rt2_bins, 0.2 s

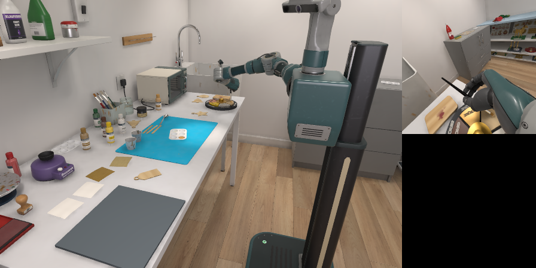R 460 -744 114, 28 -71 -64, -93 -37 0, 4, tips 15 37 125, 23 56 125, 6 56 125, -10 43 56, -22 42 51. Base. Camera 146 957 554, 26 -87 -41, -96 -29 1

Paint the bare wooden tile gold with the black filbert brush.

0 132 118 128 128 128 128 255 128 128 128 128 128 128 128 128 128 128 128 128 128 128 128 128 128 128
